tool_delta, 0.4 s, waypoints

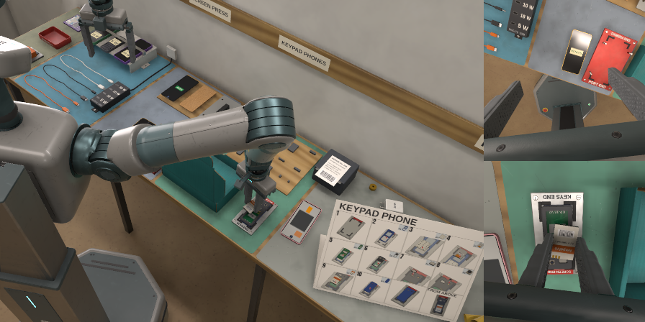R 95 1222 815, 0 100 0, -68 0 74, 33. L -378 931 1187, 0 100 0, 99 0 -16, 128. Base. Camera 1279, 4 77 63, 100 -5 0

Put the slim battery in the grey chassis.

R515487518500500481498 L500500500500500500500 B500500500
